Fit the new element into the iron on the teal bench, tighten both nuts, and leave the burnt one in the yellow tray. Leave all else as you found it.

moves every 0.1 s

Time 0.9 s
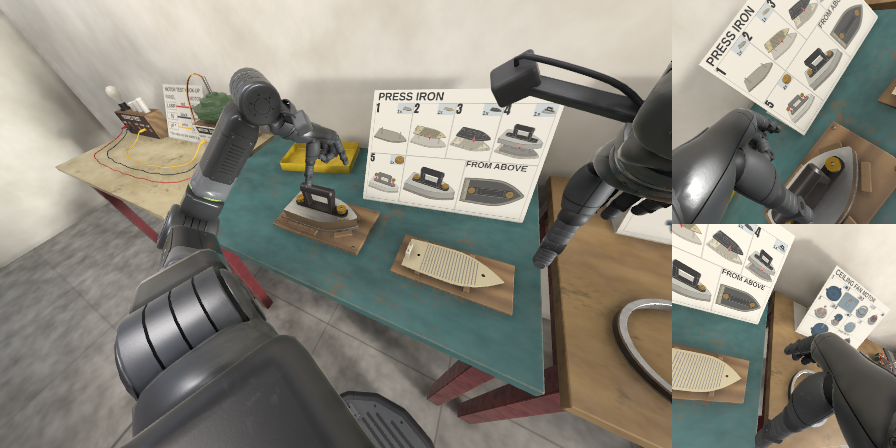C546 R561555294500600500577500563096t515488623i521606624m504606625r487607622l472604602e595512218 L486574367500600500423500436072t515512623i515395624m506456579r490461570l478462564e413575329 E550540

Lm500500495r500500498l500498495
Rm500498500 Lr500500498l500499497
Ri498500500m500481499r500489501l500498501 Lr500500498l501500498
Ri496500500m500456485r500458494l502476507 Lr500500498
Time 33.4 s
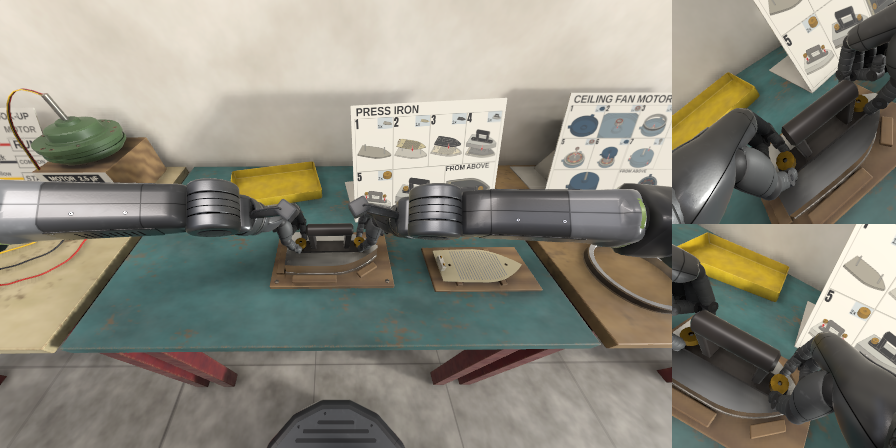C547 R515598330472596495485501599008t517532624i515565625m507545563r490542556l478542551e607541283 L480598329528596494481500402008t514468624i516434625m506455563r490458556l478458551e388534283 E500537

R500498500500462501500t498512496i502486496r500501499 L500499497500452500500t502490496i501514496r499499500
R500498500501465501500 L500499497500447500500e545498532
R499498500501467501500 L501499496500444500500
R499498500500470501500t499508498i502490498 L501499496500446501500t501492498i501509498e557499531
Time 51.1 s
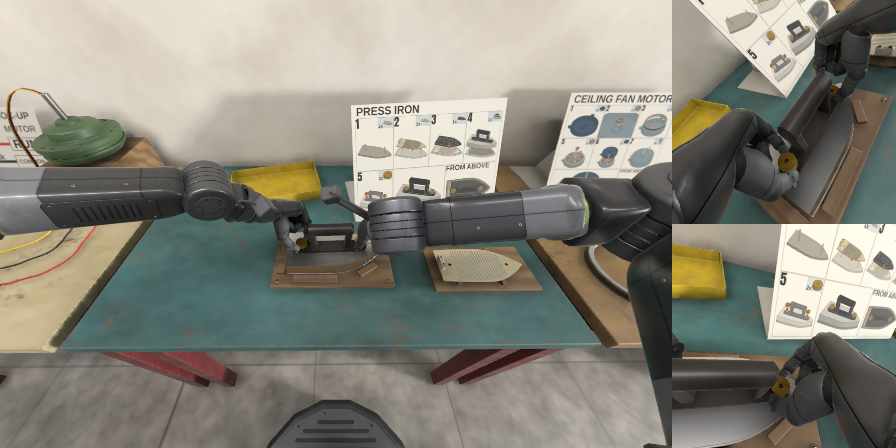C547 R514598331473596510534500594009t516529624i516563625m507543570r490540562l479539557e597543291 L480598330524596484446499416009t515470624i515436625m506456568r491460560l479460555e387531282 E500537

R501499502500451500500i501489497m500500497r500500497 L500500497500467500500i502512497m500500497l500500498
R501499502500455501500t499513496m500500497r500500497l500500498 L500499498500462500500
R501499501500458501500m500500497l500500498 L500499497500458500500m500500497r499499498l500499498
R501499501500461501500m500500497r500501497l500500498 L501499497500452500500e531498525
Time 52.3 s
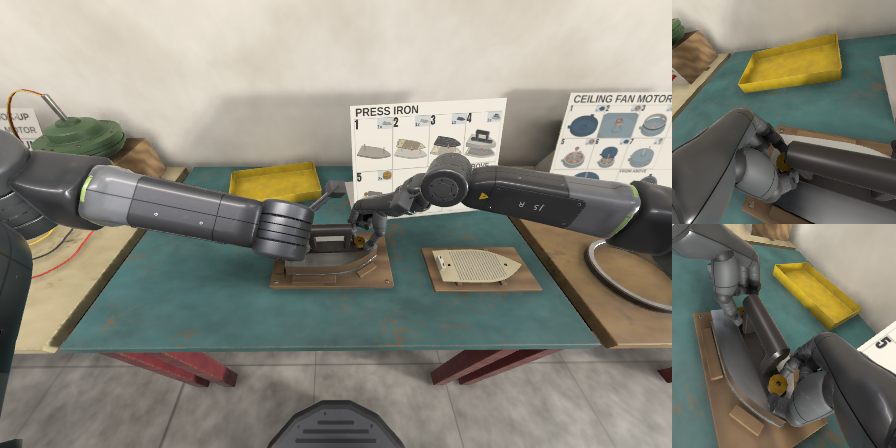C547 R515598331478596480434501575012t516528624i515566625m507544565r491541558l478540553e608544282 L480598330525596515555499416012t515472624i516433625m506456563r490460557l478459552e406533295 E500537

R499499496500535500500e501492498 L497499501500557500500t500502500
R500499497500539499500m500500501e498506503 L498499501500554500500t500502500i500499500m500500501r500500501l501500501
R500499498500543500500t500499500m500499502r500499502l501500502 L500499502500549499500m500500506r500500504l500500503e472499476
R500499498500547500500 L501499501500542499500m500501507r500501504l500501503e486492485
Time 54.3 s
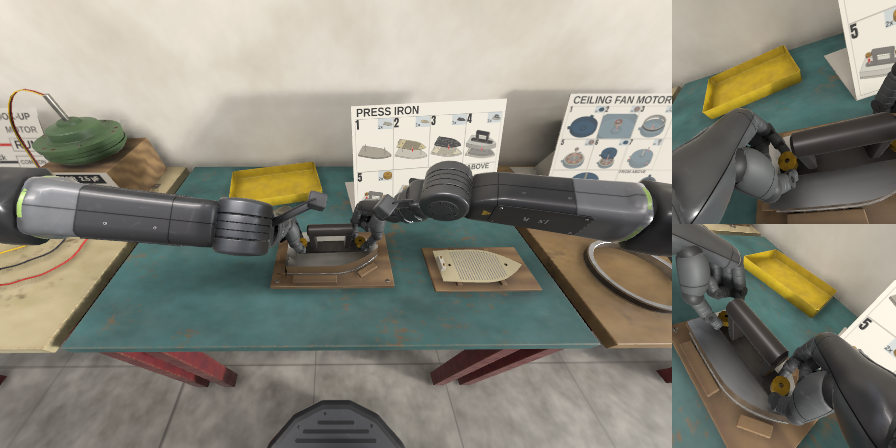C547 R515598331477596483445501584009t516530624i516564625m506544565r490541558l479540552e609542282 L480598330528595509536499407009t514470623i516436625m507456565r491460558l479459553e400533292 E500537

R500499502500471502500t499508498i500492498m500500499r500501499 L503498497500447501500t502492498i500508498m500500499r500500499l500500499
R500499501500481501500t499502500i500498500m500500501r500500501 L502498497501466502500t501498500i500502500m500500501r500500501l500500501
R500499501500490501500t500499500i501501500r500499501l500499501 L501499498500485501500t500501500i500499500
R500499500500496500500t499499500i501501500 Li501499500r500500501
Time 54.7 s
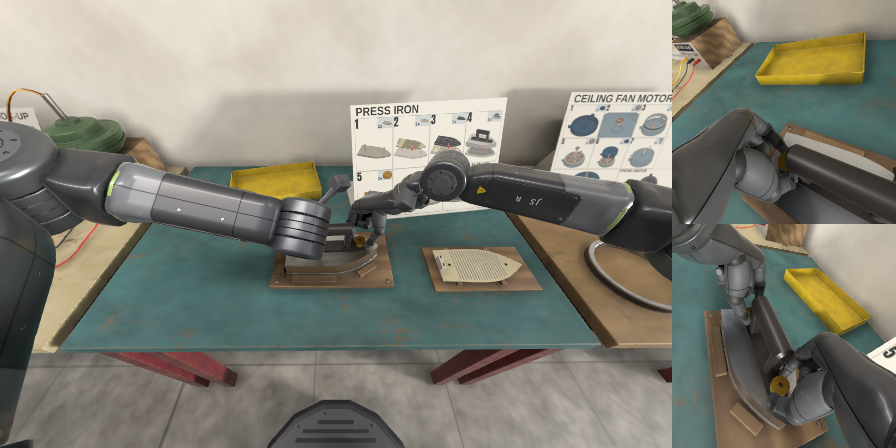C547 R514598331481596478423500564011t517529624i516565625m506544565r490541558l478540552e607545284 L480598329519595523577500436011t514471624i516434625m507456565r491459558l478459553e415533299 E500537

Rt499498500i500502500 L500499499499499500500t501501500
hold
Ri500501500
Rt500498500m500500502r500500502l501500502
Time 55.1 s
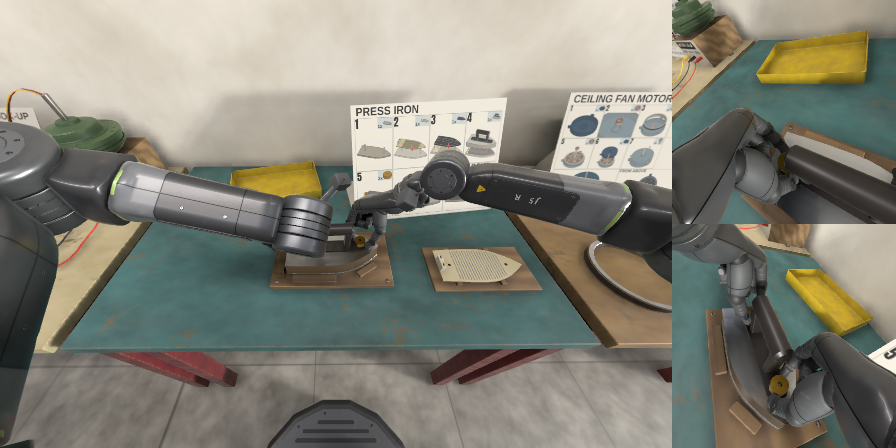C547 R515598331482596477423500563014t516527624i516567625m506544565r490540558l478540552e607546284 L480598329519596522577499436012t514472624i516434625m507456565r491460558l478459553e415533299 E500537

R500499499500509500500t499498500i499501500m500499505r500500504l501499502 L499499499500516500500e486497493
R501499498500521500500m500500506l501499505 L498499500500539500500i500500499
R501498497500530500500i499501500m500500502e506488493 L497498501501553500500e445498471
R500498497500533500500m500500502r500500502l500500503 L497499500501557500500
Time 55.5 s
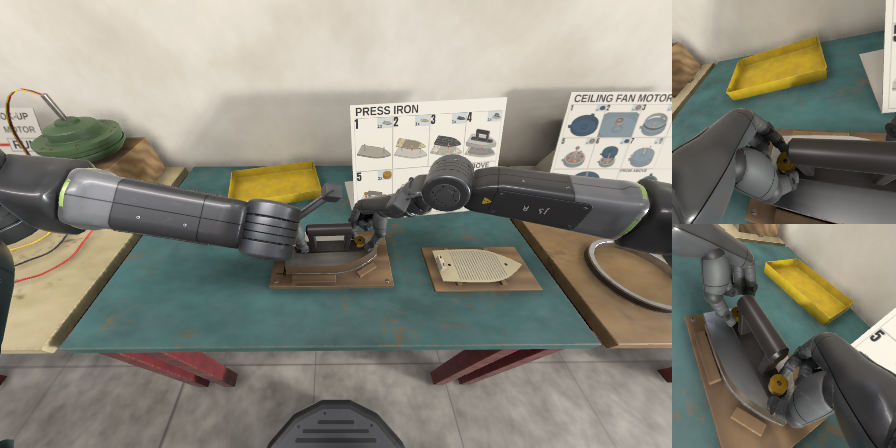C547 R515598331477596482440500580016t515525624i515568625m506544571r490540562l479539557e609542282 L480598329526596512543499410012t514472624i516433624m507456565r491460558l478459553e402532293 E500537

R500499497500537499500m500500502r500500502e500507501 L499499501500554500500i500501500
R500500497500541499500r500500502l500500502e493519508 L499500502500550500500e467501473
R500499498501546500500m500500502r500500502 L500499502500545499500e481491481
R500498498501549500500m500500502r500500502 L500498501500538499500
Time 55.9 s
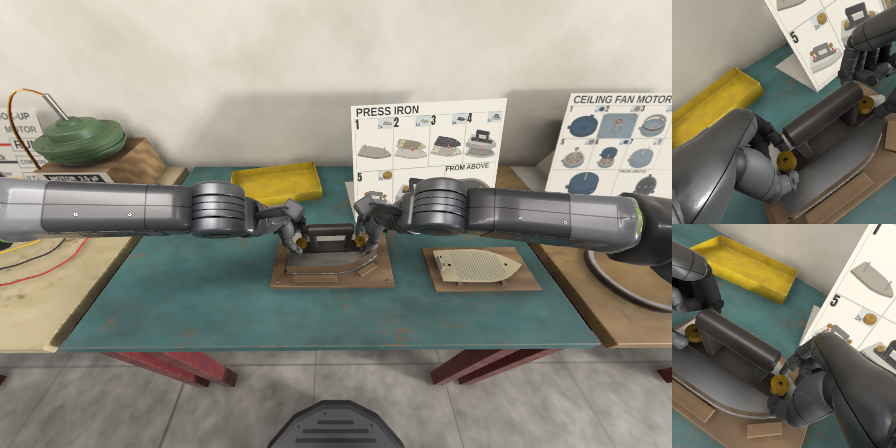C547 R515598331471596497493501600016t515525624i515569625m506543573r490540564l479539559e607546284 L481598329527596491473499404013t515472624i516433625m507456565r491460558l478459553e389532283 E500537

R499498497501551500500t500504500i500497500 L500497501500533499500t501499501i499497501m499500509r499500508l501502507
R498499497500554500500t500505500i500495500 L500498502500531499500t501499500i499500500
R498499497500552499500i500495500e443498529 L501498502501529499500t501494499i500506499m500500505r500500504l500501503e498522504
R498499498500536499500t501504499i500498499e458493518 L501498501501521499500t501488497i502512497m500500497r500500497l500500498
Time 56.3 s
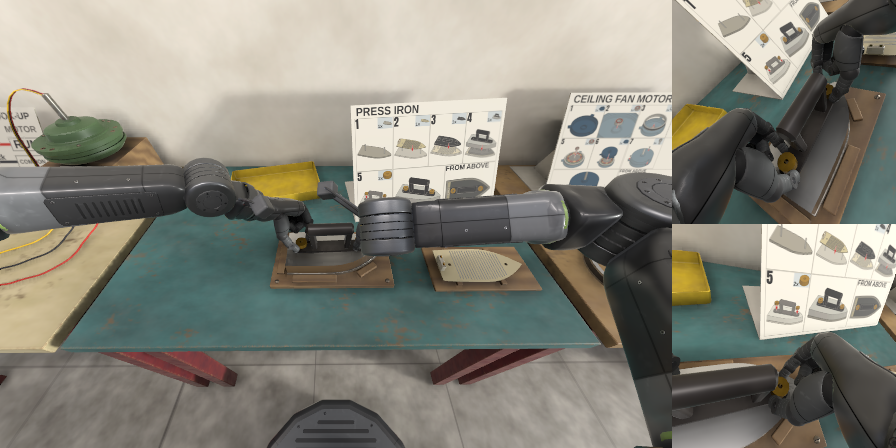C547 R515597331476595518561501579012t514527625i515565626m507543574r490540566l479539560e589547296 L481598330521596480434499425012t516472624i515433625m506456573r490460565l479461559e388534283 E500537

R500499499500515499500t501508498i501494498m500500498r500500498l500501498 L500499500t501486496i502512497m500500497r500500497
R502499500499484499500t502513496i502489496m500500497r500500497l501500497e516491493 L500498499500492500500t500487496i501511497m500500497r500500497l501499497
R503500500499459500500m500500497l501500497 L500499498500478500500m500500497r500500497
R503499501500448500500t501513497i502488497m500500497r500500497l501501497e554503472 L500499498500471501500m500500497l501499498e498491496
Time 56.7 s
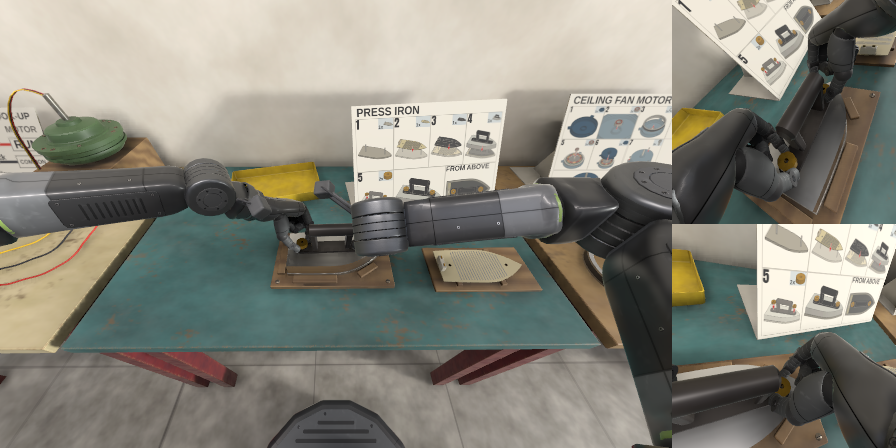C547 R515598331475596514551500586009t516529624i516563624m507543571r491540563l479539557e592544294 L481598330523596481439500421009t516470624i516435625m506456569r490460561l479460555e388534282 E500537

R503499501500447500500t500513496m500500497r500500497l501500497 L500499498500468501500m500500497r500500497l500500498
R502499502500449500500m500500497l500500498 L499499498500465500500m500500497l500500498
R501499501500453500500t499513496m500500497r499500497l500500498 L499499497501461500500
R501499502500457501500m500500497l500500498 L500499497501456500500m500499497r500499498l500499498
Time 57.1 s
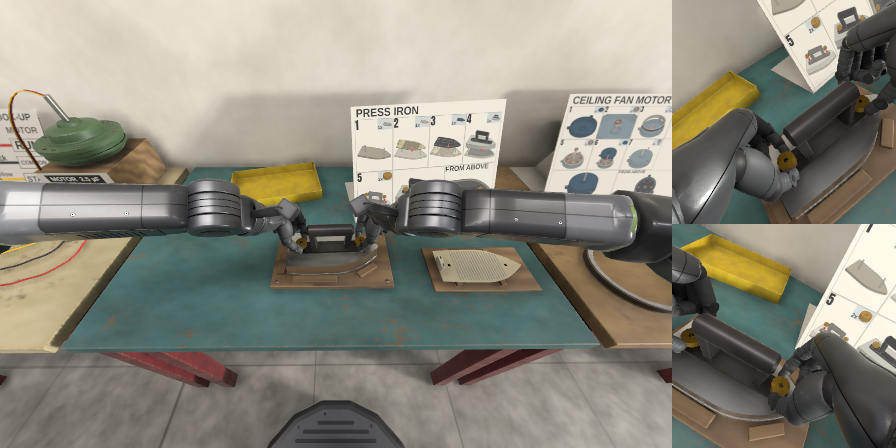C547 R514598331472596494482501598009t517530624i516564625m507544567r490540560l479539554e608545284 L480598330528596495483500401009t516469624i516435625m506456565r490460558l479460553e389534284 E500537

R501499502500461501500 L500499497500450500500e534496527
R501499502500464501500m500500497r500501498l500501498 L500499497500445500500
R500499502501466501500 L501499497500442501500t500489497r500499499l500499499e559494535
R500499501501470501500t499508498i501492498m500500499l500501500 L501499497500447501500t500492498i501508498
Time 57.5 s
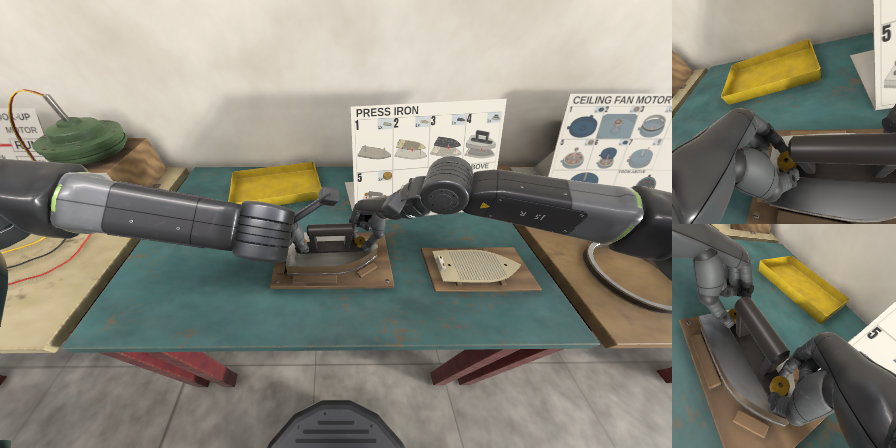C547 R514598331478596481435501576009t517530624i516564625m507544564r490541557l479540552e609546283 L481598330525596516555500416009t516469624i516435625m506455563r490459557l478459551e407533296 E500537

R500498501500480501500t500502500i500498500m500500501r500499501l500499501 L501498497500467501500t500498500i500502500l500500501
R501499500500494500500t500499500i500501500m500500502l500499501 L499499498500492501500t500501500i500499500r500501501l500501501
R501499499500512500500t499499500i500501500 L497499500500523500500i500499500e476498489
R501499498500525500500t499498500i500502500 L497499501499547500500t501501500
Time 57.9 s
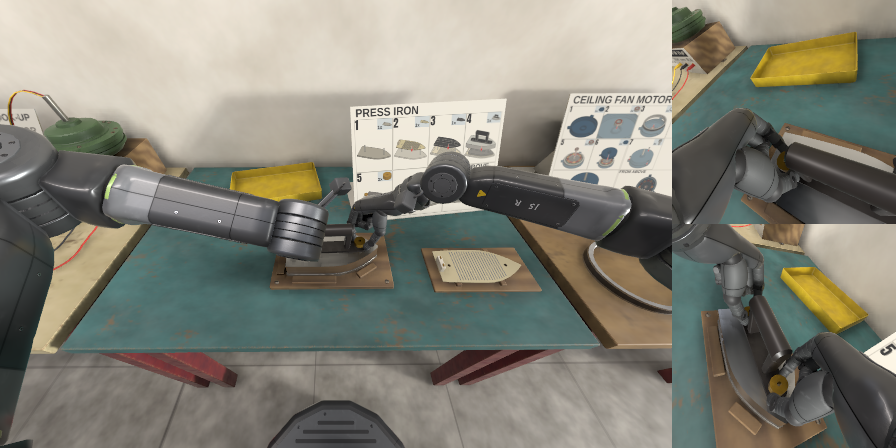C547 R515598331480596479428500570011t517528624i516566625m507544565r490540558l478539552e608547283 L480598329521596520567500426012t516471624i515433625m506455563r491459557l478459552e411533298 E500537

R500499497500533500500t499498500 L497498501500558500500e440501466
R499499496500537500500e500495499 L498498501500559499500
R499499497500540500500e495508505 L499499501500553499500
R500499498500544500500 L500498502500548499500e476496478
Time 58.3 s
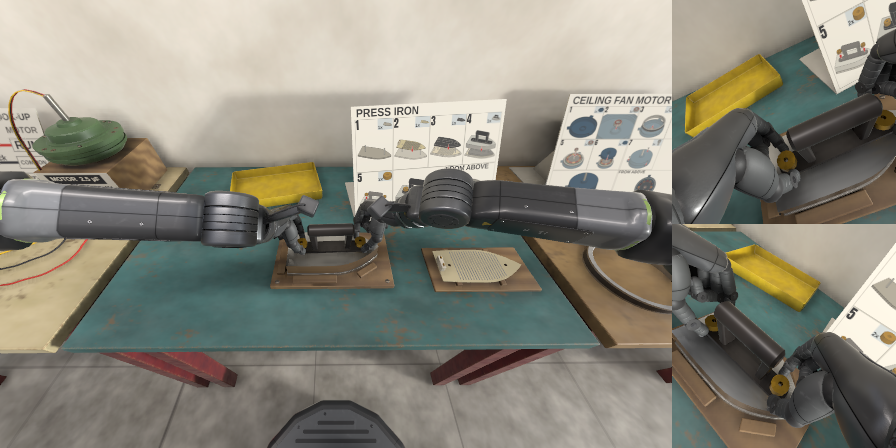C547 R515598331472596491470500596014t517527624i516567626m507544566r490540558l478539553e610546282 L481598330528596497496498400013t516471624i515432625m506455563r491460557l478459552e391534286 E500537

R501499498500548500500 L500498502501542499500i500501499
R500498498500550500500t498501500i499499500m500500505r500500505l501499504 L500496502501536498500t499500500i500499500m500501506r500500504l501501504
R499499497500553500500m499500509r500500508l501500507 L500498502501532498500t499499500i500501500m500501511r500500509l501502507
R497499497500555499500t499506499i500495499m499500506r500501506l501500505 L501497502501531499500t500494499i501506499m500501508r499500506l501501505
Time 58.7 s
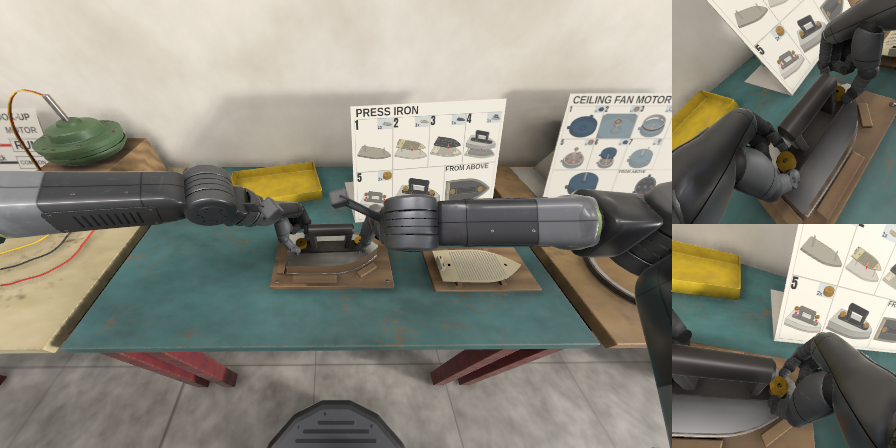C547 R515598331472595511539501592013t515527624i515567626m506543571r490539563l479539556e597547292 L480598330524596483445499416012t516471624i515432625m506457569r491460562l479461556e387533282 E500537

R498498497500544499500t501511497i501490497m500501500r500501500l500501500e450494524 L501498501501524499500t500488497i501512497m500500501r499499500l500499500e499520503
R499499498500525499500t503515496i502487496m500500497r500500497l500500497 L501498501501515499500t500486496i501512497m500500497r500500497l501500497
R501499500500496499500m500500497r500500497e502489499 L500498500501499500500m500500497r500500497l501500498
R502499501499467499500i502488497m500500497r500500497l501501498e533493485 L500498499500483501500m500500497r500500497l500499498
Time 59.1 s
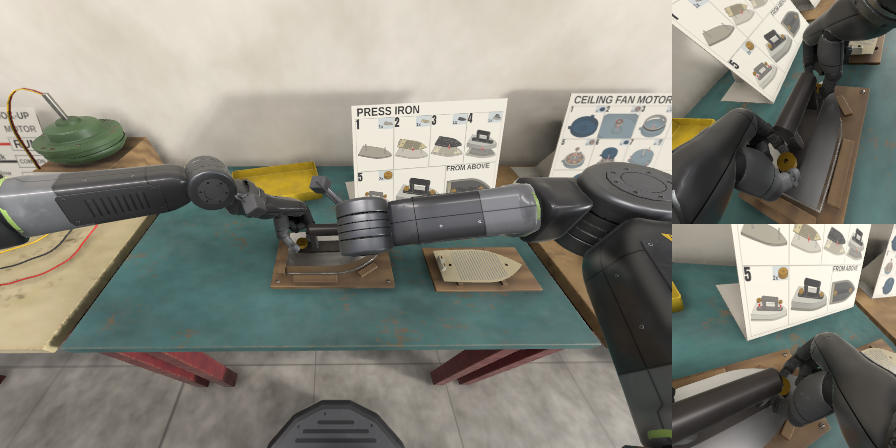C547 R515598330478596520569500573009t513530624i516564625m506543570r490540562l479539556e586545297 L481598330521596479429500429009t517470624i515436624m506457569r490460562l479461555e388537283 E500537

R503499501499450500500m500500497r500500497l501501498 L499499498500472501500m500500497l500500498e498487495
R503499502500446500500m500500497l501501498 L499499498500468500500m500500497r500499497l500500498
R501499502500446500500t501513497m500500497r500501497l500500498 L499499498500465500500i502511497m500500497l500499498
R500499502500450500500 L499499498500461500500
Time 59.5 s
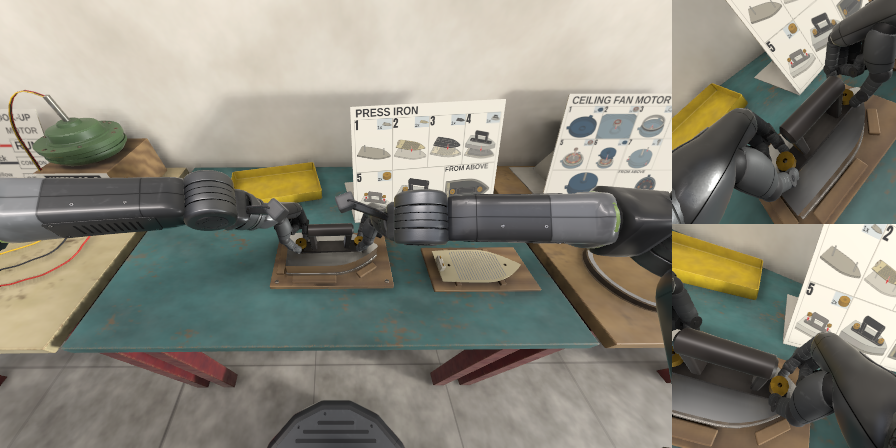C546 R515598331472596500504501600009t516529624i516564625m506544566r490540559l479540553e604544287 L480598330527596489465499406008t516469624i516435625m507457565r490459558l479460553e387534283 E500537

R500499501500455501500i501488496m500500497l500501498 L499499497501457500500m500499498r500499498l500499498
R500499501500460501500m500501498r499501498 L499499497501452500500e528500524
R500499501500463501500 L500499497500447500500
R500499501500466501500 L500499497500443500500m500499499r499499499e557496535
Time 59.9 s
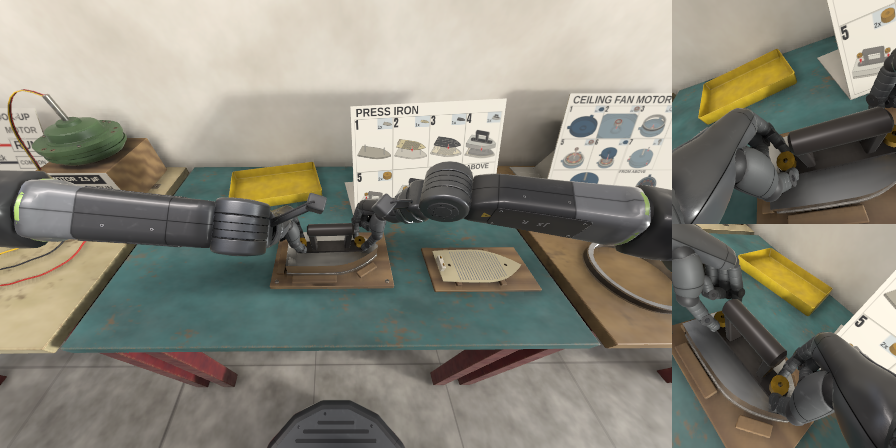C547 R515598331476596484448501585009t516530624i516564625m506544563r490542557l479541551e609544282 L481598330528596509530500405009t516469624i517435625m507456564r490458556l478459551e398534291 E500537

R499499501500468502500t499509497i501489497m500500499r500501499 L500499496500443501500t501491498i500509498
R499499501500477502500t499503499i500496499m500500499r500501500 L500498496500460501500t500496499i500503499r500499500
R500499500500487501500t500499500i500501500m500500501r500500501 L500499497500480501500t500501500i500499500m500501501r501501500
Rt500499500m500500501r500499500 L499499498
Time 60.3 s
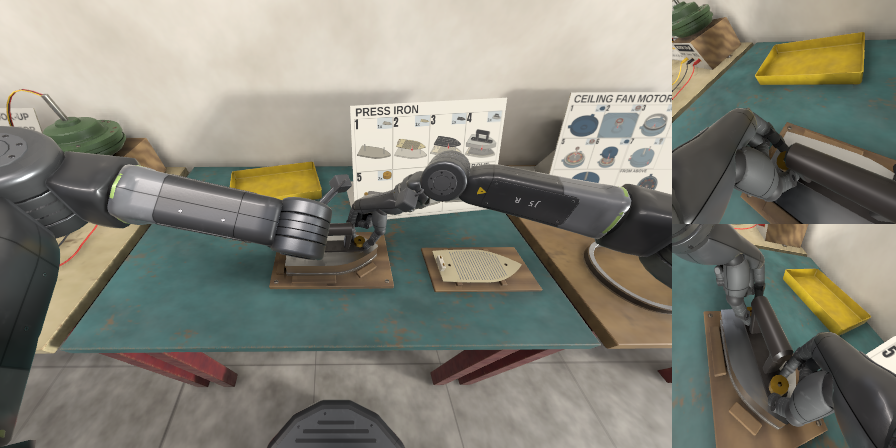C547 R514598331481595477423500564011t516529624i515565625m506545563r490542557l479541551e607547283 L481598329519596523577500436010t516470624i516433625m507455563r490458556l478459551e415534300 E500537

Rt499498500i500501500 Lt500502500i501499500
R499499499i500501500
hold
Rt500499500
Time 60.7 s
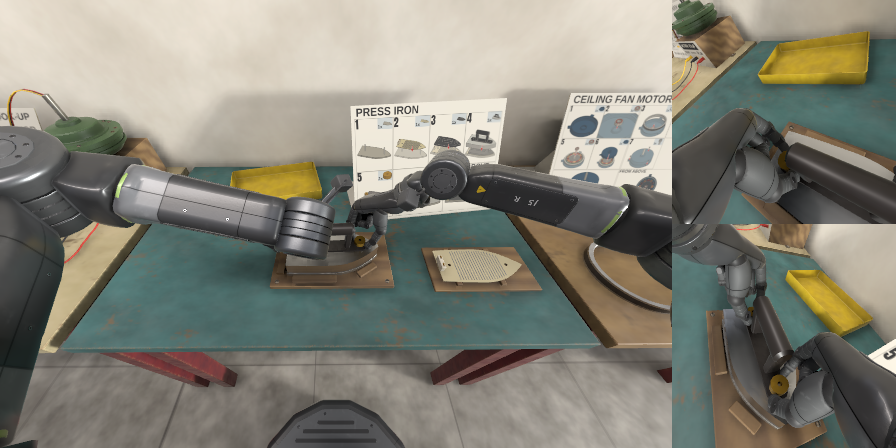C547 R515598331481596477423500563014t516527624i515567625m506545564r490541556l479541551e607548284 L481598329518596523578500437012t516471624i517432625m507456564r491458556l478459551e416535300 E500537

hold
R500499499500505500500 L499499500500507500500e493497497
R500499499500517500500 L498499501500522500500
R500499498501528499500t500499500m500499504r500499504l500498502 L498498501500535500500e463496482
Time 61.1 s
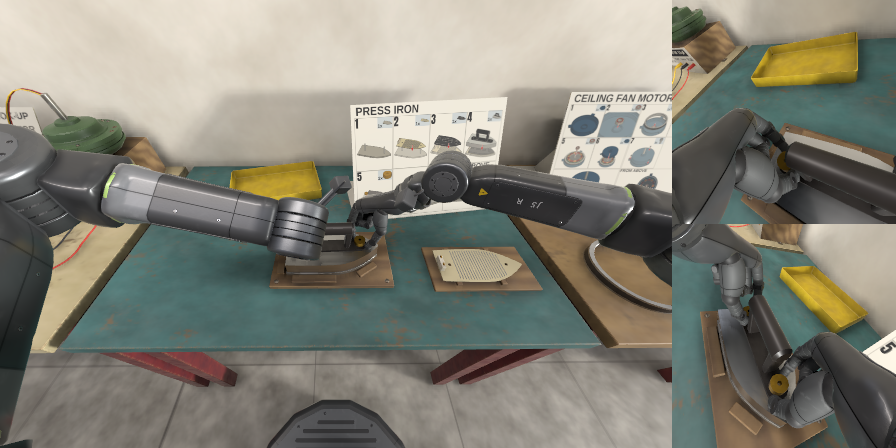C547 R515597331479595479429500571014t516527624i515567625m506545564r490541556l479541551e608546283 L480598329521596520569500427012t516471624i517432625m507456564r491458556l478459551e412533298 E500537

R500498497501534499500t500498500i500501500m500500506l500498505e504489495 L497498501500541499500t500502500i499501500m500500502r500501502l500501501
R500498496500537500500m500499504r500499507l500500504e499502500 L498498501500540499500m500500504l501502502
R500500497500541500500m500500502r500500505l500500503e494512506 L498499501500537500500t500502500i499500500m500501505l501502503
R500499498500545500500m500500502 L499499501500533500500r500501502l500500502
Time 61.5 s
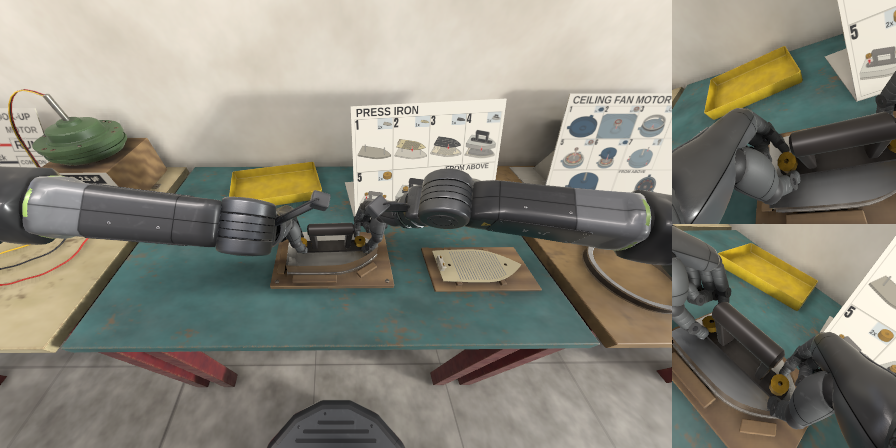C547 R515598331472596492473501596016t515525624i515569625m506543569r490540563l478540556e609546283 L481598330528596506521500402014t516473624i516433625m507456568r491459558l479461553e396534290 E500537

R499498498500551500500m500500502r500500502l500500502 L500498501500529499500m500500502l500500502
R499499497500555500500t500503500i500497500m500500505r500500502l501499503 L500498501501526499500t499498500i499502500m500500506r499500507l500500506
R498498497501557499500t500504500i500496500 L499499501501524499500t499497500i499503500e489498489
R498498497501554499500i500496500e442496530 L499499501500521499500i499504500
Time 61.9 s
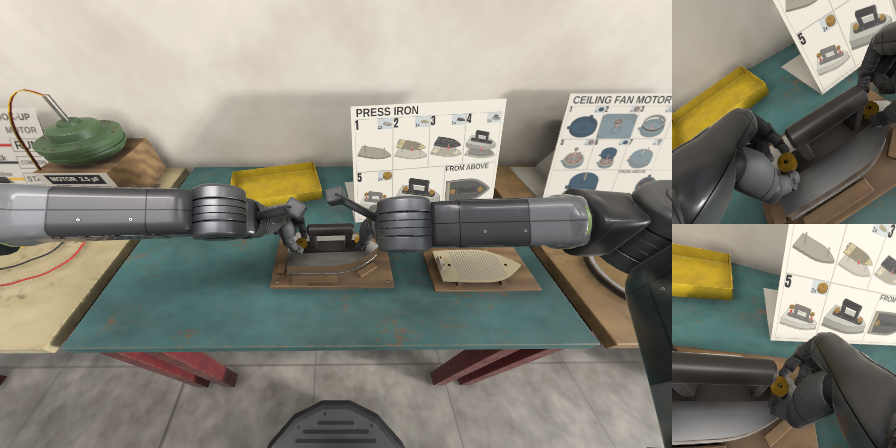C547 R515598331473595513546501589013t515527624i515566625m506543573r490540566l479539559e594547293 L481598330528596495482500402012t515472624i515434625m507457574r490460564l479461559e388535284 E500537

R498499497500536499500t500501500i500499500e458491519 L500498500500514500500t500499500i500502500m500499500
R500500499500512499500t501505499i501495499m500500499r500500499l500501499 L500499499500505500500t501493499i501507498m500499498r500500499l501500499
R502499500499480499500t501510498i501490497m500500497r500500497l500500498 L501499499500493500500t501488497i502512496m500500497r500500497l501500497
R503499501499455499500t501508498i501492497l501500497 L501499498500482500500t501487496i502512496m500500497
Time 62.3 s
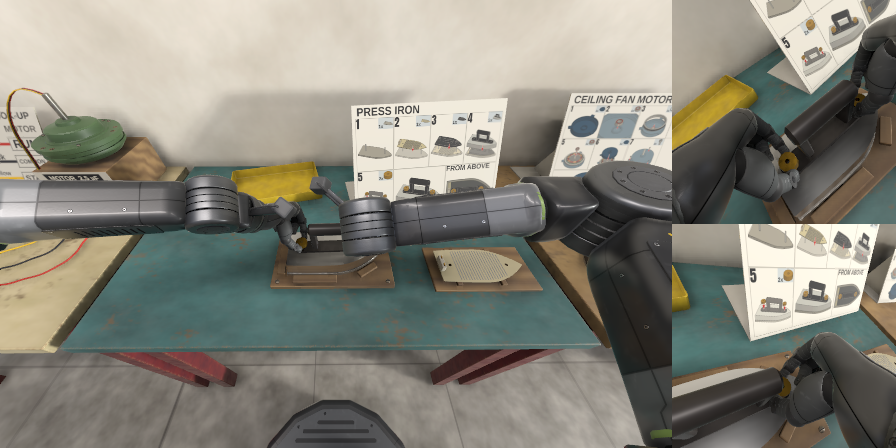C547 R515597331477596518563500578010t515529624i516564625m506543573r490540565l479539558e588544296 L481598330528596492474500404009t516471624i515436625m507456572r490460564l479461558e388534283 E500537

R504499501500443500500t500506498i500494498m500500497r500500497l501500497 L501498497500476500500t501486496i502512496m500500497r500500497l501500497
R503499501500442500500t499508498i501494498m500500497r500500497 L501498497500474500500m500500497r500500497
R502499501500447500500t498509497i501492498m500500497r500500497l500500498 L501499498500473500500t501487497m500500497l500500498
R501499502500453501500t497511497i501489497m500500497r500500497l500500498 L501500498500471501500m500500497r500499497l500500498e526496519
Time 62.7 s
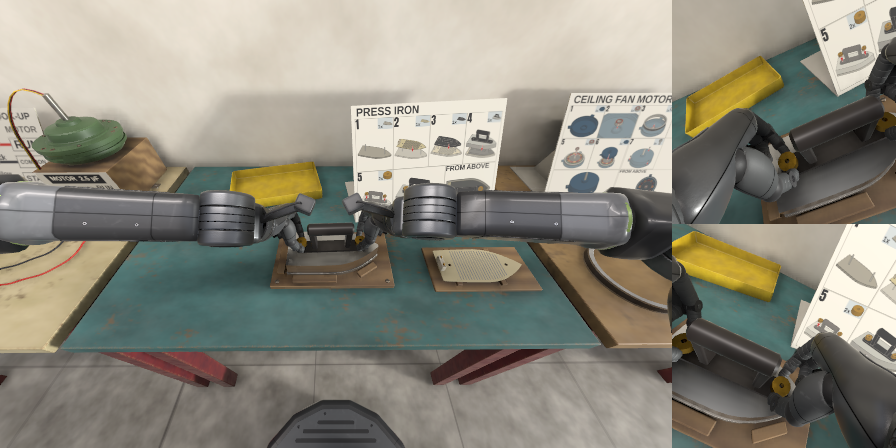C547 R514598331472596497490501600010t517529624i516564625m507544569r490540561l479539555e606544285 L480597330530595502509499400009t515470624i516436625m507456569r490460561l479461555e392535287 E500537

R501499502500458501500t498511497i501488497m500500497r500500497l500501498 L501499498500466501500
R501499502500461501500t499511497i502487497m500500497r500501497l500501498 L502499497500462501500m500500497r500499497l500499498
R501498502500464501500m500500497l500501498 L502500497500459500500e545499525
R500498502500467501500t500510498i502489497 L502499498500459500500t500489497i501510497m500500498
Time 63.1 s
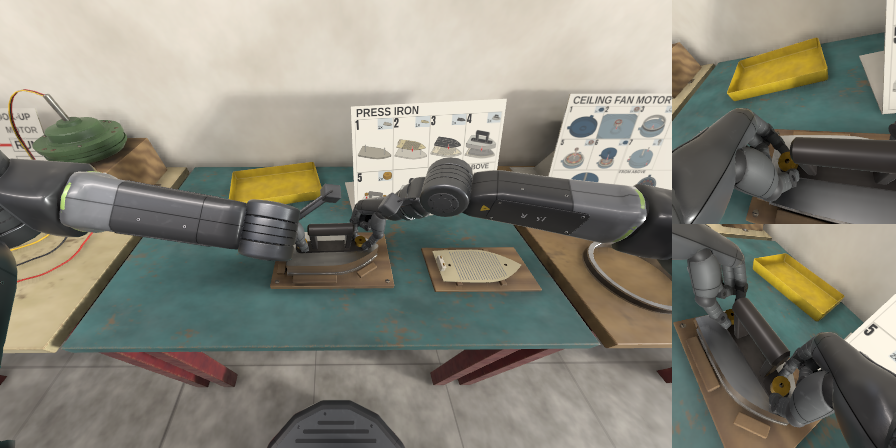C547 R515598331478596482439501579009t515530623i516564625m507544565r490540558l479540552e609545283 L480598330525596517558499418009t515470624i516436625m507456565r490459557l478460553e407534296 E500537

R500499501501476501500t500504499i500496499m500500501r500500501l500500501 L502498498500471501500t500496499i500504499m500500501r500500501
R501499501501487501500t500499500i499500500r500499501e496515503 L501499498500486501500t500501500i501500500l500501501
R501499500500504500500i499501500 L499499499500510500500i501499500
R501499499499518500500t500498500i500502500 L499500500500533500500t500502500i500499500e466496484
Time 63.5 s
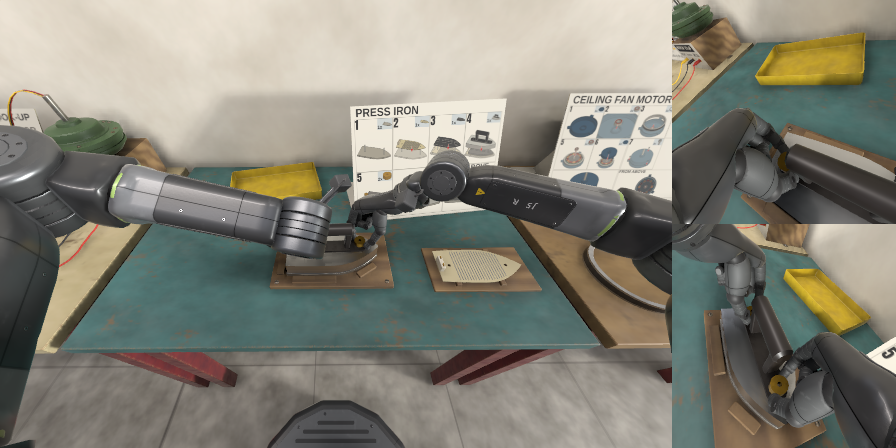C547 R515598331481596478425500567011t516528624i515565625m507544566r491540559l478540553e607549283 L480598330520596521573500431011t515471624i516434625m507456566r490459558l478460553e413534299 E500537

R500498497500528500500 L497499501500545500500t501502500i500499500
R500498497500532500500t500499500 L498498501500548500500t501502500
R500499497500536500500i500501500m500500502r500500501l500499501e500506500 L498498501500547500500m500500501e456504471
R500500497500541500500 L499499502500544500500t500502500m500500503r500500502l501500502
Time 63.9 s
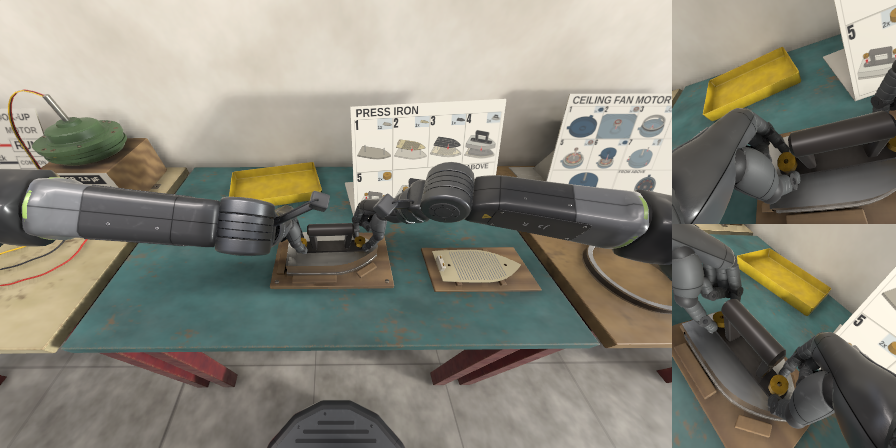C547 R515598331474596488460501592013t516527624i516567625m507544566r491540559l478540553e610547282 L481598330528596505517500402014t516473624i516433625m507456566r490459558l478461553e395534289 E500537

R500499497500547500500r500500501 L500499502500539499500m500500503
R499498497501551500500t499500501i499498500m499500507r499501507l501500506 L500498501500534499500t499499500i499500500m499500507r500501507l501500506e483500485
R499499497501553500500 L499498501500530499500t499495500i499503500l500500505
R498499497501552500500t500506499i501493498m500500504r500501503l500500503 L500498501501527499500
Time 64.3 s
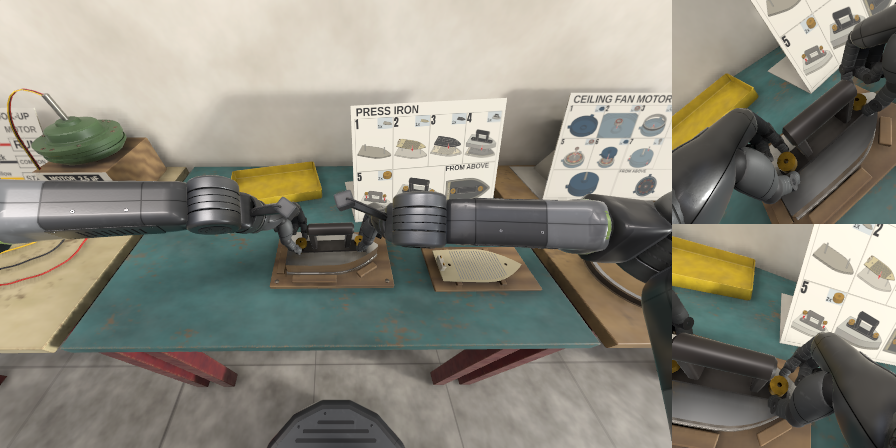C547 R515597331471595508528500596013t515527625i515566626m506543573r490540565l479539559e600549290 L480598330527596490468499405013t515473624i515433625m506457573r490460565l479461559e387534283 E500537

R499498498500538499500t501513497i502487497m500500497r500500497l500500498 L500498501501519499500t500497499i500504499m500500501e498496497
R499499498500519499500t501516496i502486496r500500497 L500498500500510499500t501492498i501509498m500500498r500499498l500500498
R501499499499497499500t502514496m500500497r500500497l501501497 L501498499500497500500t501487496i502513496m500500497r500500497l501500497
R502500500499481499500t503514496m500500497r500500497 L501500498500485500500m500500497r500500497
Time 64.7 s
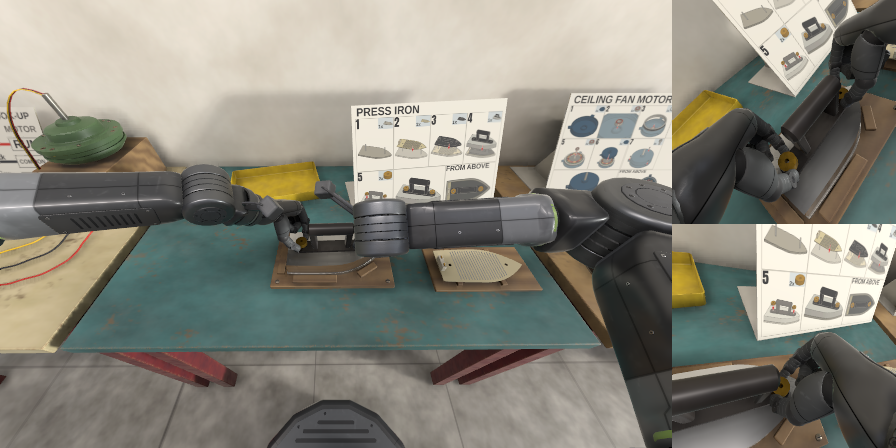C547 R515597331476596517556500583009t514529624i515563625m506543570r490540562l479539556e591549295 L480597330526596486454500411009t515470624i515436625m506457572r490460564l479461558e387533282 E500537

R502499501500472500500m500500497l501501498 L501499498500477500500t501487496i502512496m500500497r500500497l501499497
R502499501500468500500m500500497r500500497l500500498 L501499497500474500500m500500497r500500497
R501499501500468500500 L501498498501474500500m500500497r500500497l500500498
R501499501500470500500m500500497r500501497l500500498 L500498498501475500500m500500497r500500497l500500498
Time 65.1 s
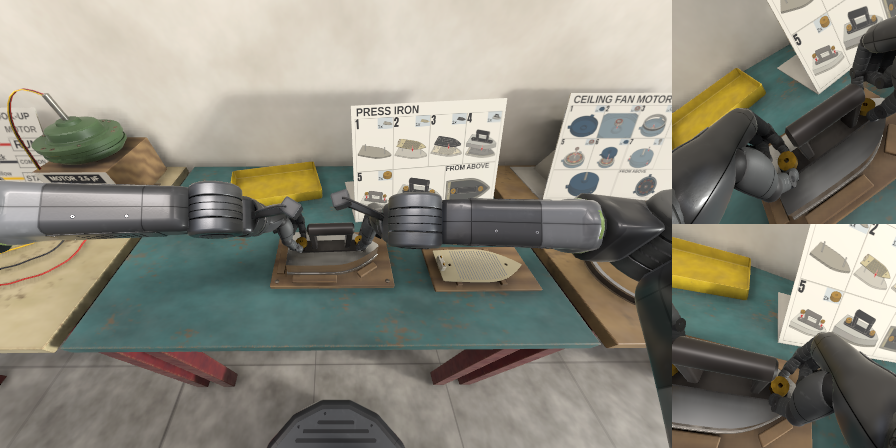C547 R515598331472596505517500599009t515529624i515563625m506543567r490540559l479540554e602549288 L480598330529596496486500401009t515470624i515436625m506456568r490460560l479460555e389534284 E500537

R501498500500478501500 L500499499500482500500
R501498500500488501500 L500499499500490500500t501488497m500500497r500499498l500499498
Rt501514496m500501498r500501499l500501499
R500499499500499500500
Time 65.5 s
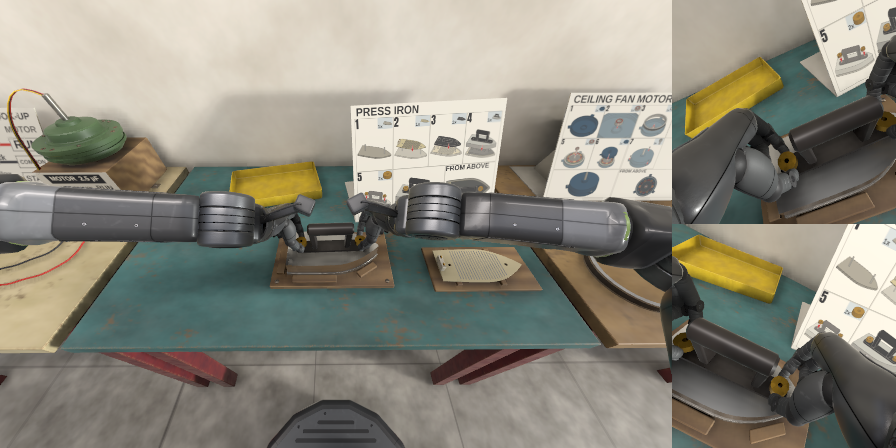C547 R515597331471596499496500600009t516529624i515563625m506544564r490541557l479541552e606549285 L480597330530595501504500400009t515470624i515436625m506456565r491459558l479459552e391534286 E500537

R500499499 Lm500499498r499499498l500499499
Rm500501500r499501499l500501499
L501499499
Lr500498499l500500499e503496501
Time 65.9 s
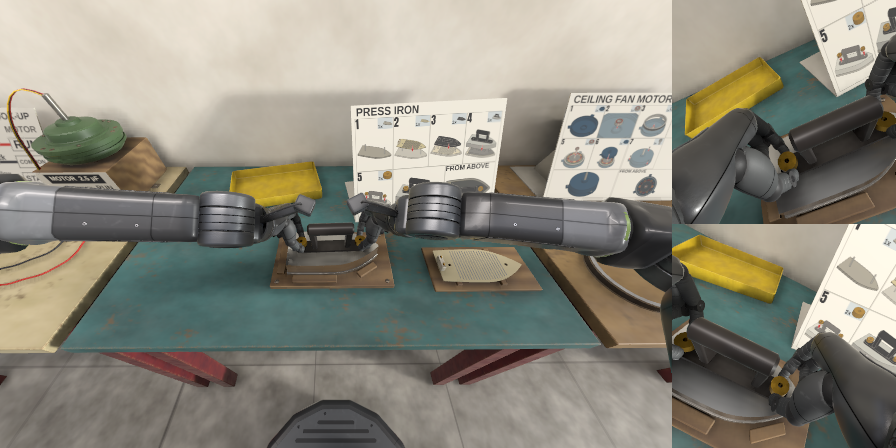C547 R515597331471596499496500600010t515529624i515563625m506545563r490542556l478542551e607549285 L480597330530596501504500400009t515470624i515436625m506455563r490458556l478458551e392534286 E500537

R500497499 L500497499
R500495499 L500495499
hold
hold
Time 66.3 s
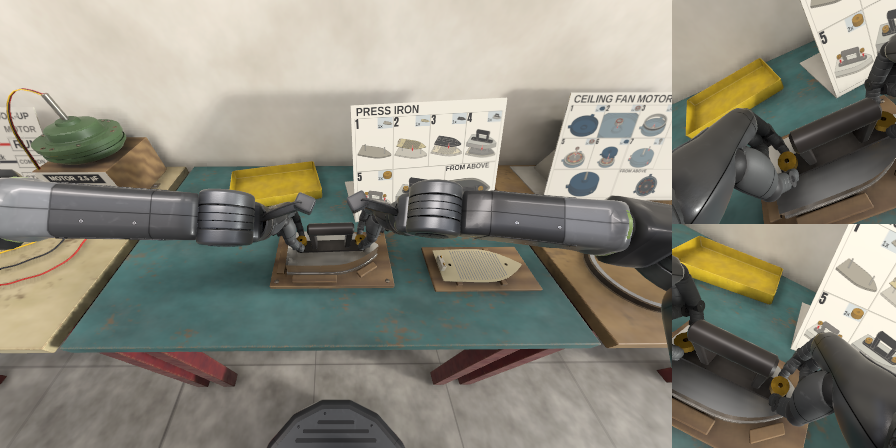C547 R515596331471596499496500600010t515529624i515563625m506545563r490542556l478542551e606549285 L480596330530596501504500400009t515470624i515436625m506455563r490457555l478458551e392533286 E500537

hold
hold
hold
R500494499 L500494499
R501490500 L499490500
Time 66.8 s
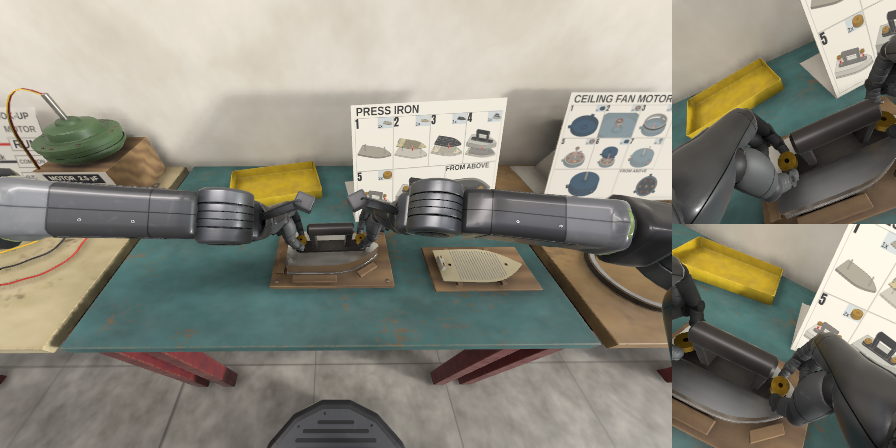C547 R515595331471596499496500600010t515529624i515563625m506545563r490542556l478542551e606548285 L480595330530596501504500400009t515470624i515436625m506455563r490457555l478458551e392532286 E500537

R506486502 L495486502
R514486505 L489486505
R527490512 L477490512
R539497517 L464497519
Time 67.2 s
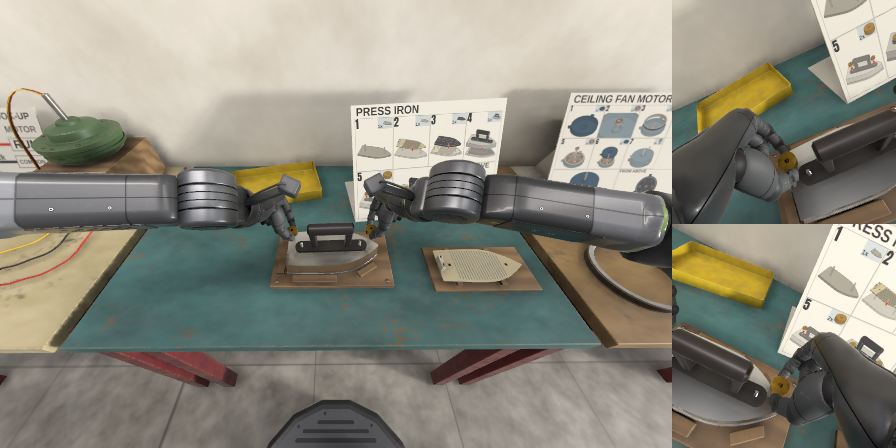C547 R523591335471596499496500600010t515529624i515563625m506545563r490542556l478542551e610546281 L474591334529596501504500400009t515470624i515436625m506455563r490457555l478458551e388531282 E500537

R546501520 L457501523e478506478
R548503521 L456503523e482505480
R545508519 L460509520
R539518516 L466520516
